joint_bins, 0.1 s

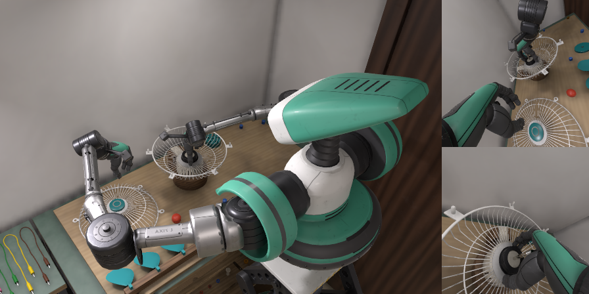R joints 79 11 -94 79 43 -90 105, 544 -2 136, 0 0 -100, 84 -55 0, 64, tips 15 7 125, 24 85 125, 6 86 125, -10 41 59, -22 41 52. L joints 78 63 -75 86 107 -64 -43, 529 272 234, 0 0 -100, -50 87 1, 26, tips 15 -26 124, 24 -67 125, 6 -67 125, -10 -40 66, -21 -39 59. Torso joints 349. Base. Camera -349 637 1159, 56 -49 -67, -64 -77 4

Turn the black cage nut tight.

128 141 128 139 128 152 98 170 128 128 128 128 128 128 128 128 128 128 128 128 128 127 130 128 128 128 128 128 128 128 70 128 128 128 128 128 128 128 128 128 128 128 128 128 128 128 128 128 128 128
